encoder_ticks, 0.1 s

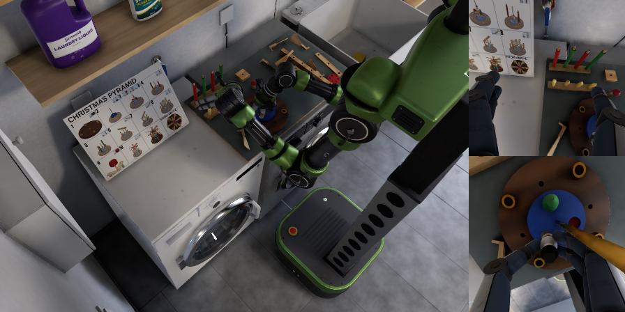R joints -37 12 98 14 -76 141, 496 92 941, 14 -11 -98, -30 -95 7, 15, tips 0 -16 145, 12 16 147, -12 16 147. L joints 19 7 123 52 -96 76, 589 269 1104, 71 0 -71, 0 -100 0, 126, tips 0 75 145, 12 -74 147, -12 -74 147. Torso joints 699. Base. Camera -115 857 2198, 36 -36 -86, -69 -72 1
1628,2187,3166,2209,1186,3657,15,0,-16,145,12,16,147,-12,16,147,2260,2124,3450,2638,951,2917,126,0,75,145,12,-74,147,-12,-74,147,699,0,0,2048

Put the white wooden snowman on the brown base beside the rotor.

1629,2182,3158,2211,1204,3652,0,0,-7,142,12,9,144,-12,9,144,2260,2124,3450,2638,951,2917,126,0,75,145,12,-74,147,-12,-74,147,699,0,0,2048
